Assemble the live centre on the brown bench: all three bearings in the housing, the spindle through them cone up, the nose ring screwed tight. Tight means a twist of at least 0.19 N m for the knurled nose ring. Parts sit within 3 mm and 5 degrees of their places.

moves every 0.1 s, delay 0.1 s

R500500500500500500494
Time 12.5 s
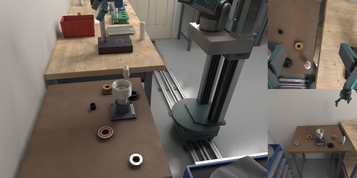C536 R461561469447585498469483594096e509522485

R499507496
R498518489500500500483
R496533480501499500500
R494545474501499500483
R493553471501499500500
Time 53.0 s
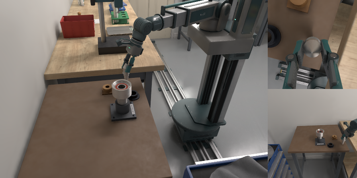C536 R491632481463591482456500590031e531580507

R499446467500497500500
R498450457500496501500
R498456450500496501500
R498460447500496500500
R498463444500496500500
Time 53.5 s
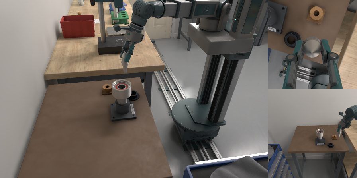C536 R490609467464591481452499588031e529561494

R498465442499496500500
R498469441499496500500
R498472440499496500500
R498479440500496500500
R498486442500496501500
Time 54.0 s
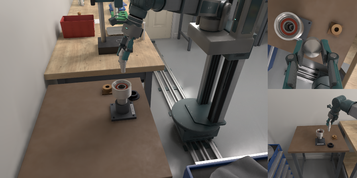C536 R489594440466591479447500585031e525548470

R499499455
R500508470499498500500
R500510486
hold
hold
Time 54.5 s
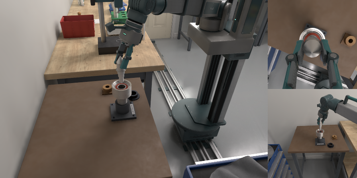C536 R488594422466591477444500583031e523547454

hold
hold
hold
R501511500
R501523500
R501532500
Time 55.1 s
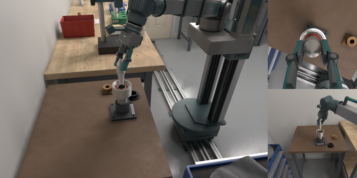C536 R488597422466591477444500583031e523549454

R500532501
R500527501
R500521501
R501517501
R501514501
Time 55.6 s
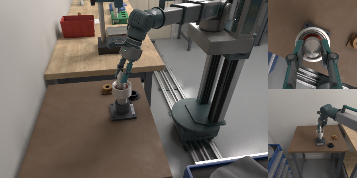C536 R488610422466591477444500583031e523561454

R501509500
hold
R500499500
hold
hold
R500500501500500500519
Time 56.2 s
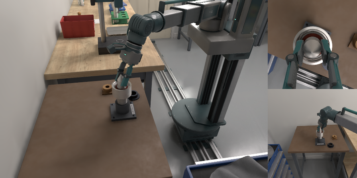C536 R488614422466591477444500583031e523564454

hold
hold
hold
hold
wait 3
R500486500
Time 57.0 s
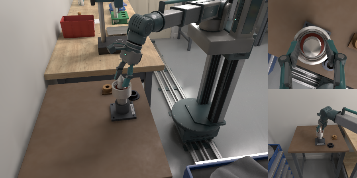C536 R488614422466591477444500583050e523564454

R501472500500500500503
R502462503500500500503
R504464509500500500510
R508480524500501500500
R514501538499502500514
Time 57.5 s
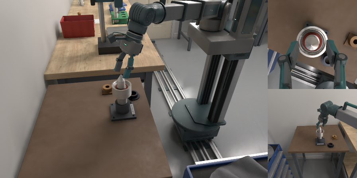C536 R489602423466591477444500583055e524554455

R517523546499503499500
R517537545500503498506
R515545539503503494500
R512549532507502489500
R510548524510502484500
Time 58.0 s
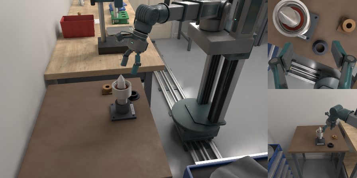C536 R496612441468592478447502585071e530562472

R508546518512502482500
R506545513513502482500
R505546510512502483500
R503542506509502487500
R502533503505502492500
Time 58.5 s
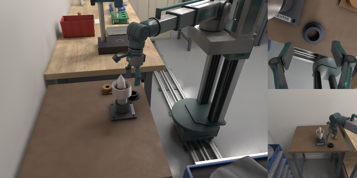C536 R499633449492600495450500587071e521577470

R501519502
hold
R500502500
hold
hold
R499511499
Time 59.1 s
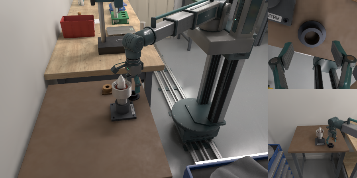C536 R500642450500600500451500587071e517585468

R499522498
R499526498
R499521499
R500512500
hold
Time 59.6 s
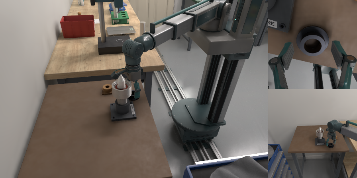C536 R499650450500600500451500587071e517591468

hold
hold
R500500500500500500473
hold
hold
hold
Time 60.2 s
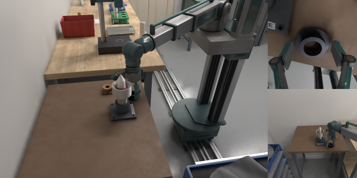C536 R499651450499600500451500587067e517592468

hold
R500500500500500500494
hold
hold
R500488500
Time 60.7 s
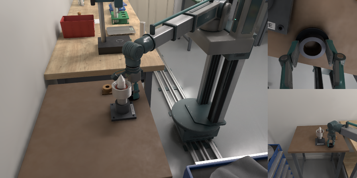C536 R499651450499600500451500587048e517592468

R500474500
R500457499500499500500
R499446498500498500500
R498441495
R497440493500498500500
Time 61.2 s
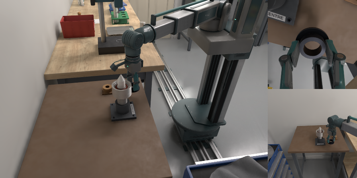C536 R499636449499600500450500587048e517581468

R496440490500497500500
R495441487
R493443482500497500500
R491446476
R488451469500498500500
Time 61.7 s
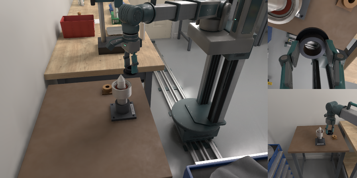C536 R497609443499600500447500585048e515558463

R485458463500498499500
R483471458500497499500
R482484455
R486500464500498500500
R490509475
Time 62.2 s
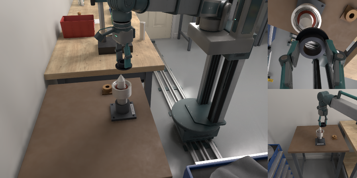C536 R490595426500600500444500583048e507543446

R495509489
R498504496
hold
hold
R500513500
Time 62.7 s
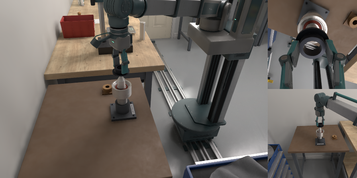C536 R488598421500600500443500582048e504545440

R501526500
R501535500
R501534500
R500527501
R500519501
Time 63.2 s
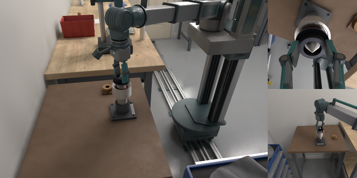C536 R488610421500600500443500582048e504555440

R500509501
hold
hold
R501500500500523500500
R501501500500546500500
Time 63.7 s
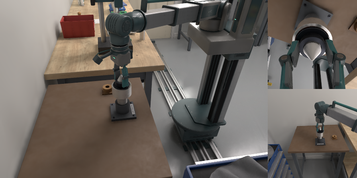C536 R488613421500600500445500583048e504559440

R501501500500562500500
R501501500500565500500
R501501500500566500500
R501501500500566500500
R501501500500566500500
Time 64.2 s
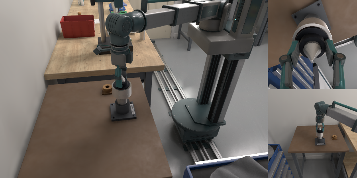C536 R488613421500600500535500594048e504559440

R501501500500566500500
R501501500500567500500
R500501500500567500500
R500501500500566500500
R500501500500566500500
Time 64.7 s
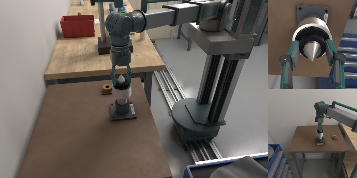C536 R488613421500600500599500517048e504559440

R500501499500566500500
R500501499500566500500
R500501499500566500500
R500501500499567500500
R500501500499567500500
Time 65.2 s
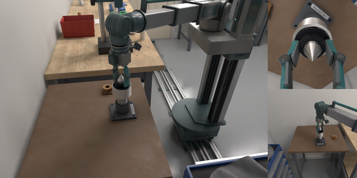C536 R488613421500600500565500424048e504560440

R500501500500566500500
R500501500500566500500
R500501500500566500500
R500501500500567500500
R500501500500567500500
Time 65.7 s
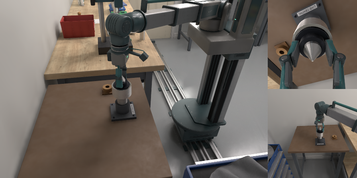C536 R488614421500600500468500405048e504560440

R500501500500566500500
R500501500500566500500
R500501500500566500500
R500501500500566500500
R500501500500566500500
